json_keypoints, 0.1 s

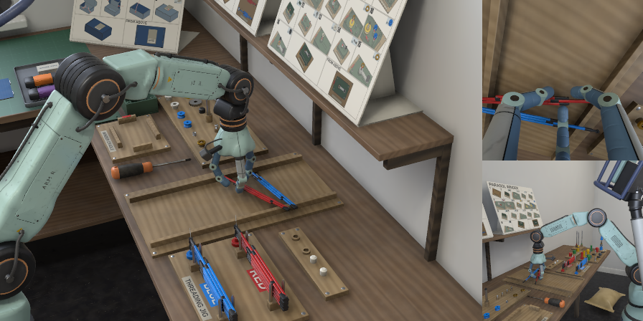R 531 158 26, 0 -2 -100, 8 100 -2, 31, tips 0 -24 146, 20 11 146, -21 12 147. Base. Camera 73 -1149 952, 29 80 -53, 93 -36 -4
{"arm": {"points": [531.7, 160.3, 145.6, 529.2, 132.6, 26.1, 533.4, 183.9, 25.2], "thumb": [0.0, -24.1, 146.2], "index": [20.1, 11.3, 146.3], "middle": [-20.6, 12.4, 146.9]}, "base": [0.0, 0.0, 0.000]}

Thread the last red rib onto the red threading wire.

{"arm": {"points": [544.1, 129.7, 143.7, 543.1, 103.1, 23.8, 547.4, 154.6, 23.5], "thumb": [0.0, -24.2, 146.2], "index": [20.4, 11.4, 146.4], "middle": [-20.5, 12.4, 147.0]}, "base": [-0.1, -0.1, 0.000]}
